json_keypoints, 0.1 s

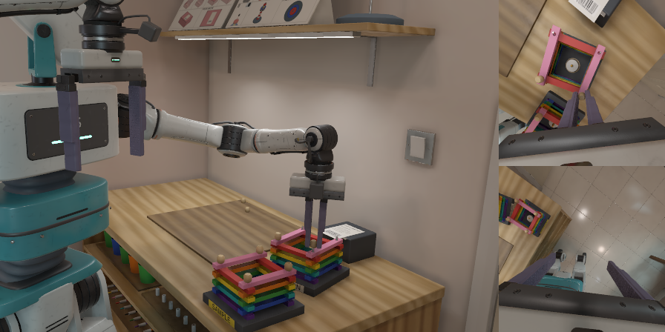R 356 -110 406, 0 0 -100, 0 -100 0, 128. L 531 387 127, 0 0 -100, 95 30 0, 17. Base. Camera 925 -667 572, -47 85 -23, 87 49 3
{"right": {"points": [355.9, -109.6, 525.6, 355.8, -35.5, 405.6, 355.8, -183.5, 405.5]}, "left": {"points": [531.9, 387.6, 247.3, 548.9, 393.0, 127.3, 513.8, 381.8, 127.4]}, "base": [0.0, 0.0, 0.000]}

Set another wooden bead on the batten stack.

{"right": {"points": [356.2, -109.9, 525.4, 356.1, -35.8, 405.4, 356.1, -183.8, 405.3]}, "left": {"points": [532.7, 387.0, 238.3, 541.8, 389.9, 118.3, 522.7, 383.9, 118.4]}}
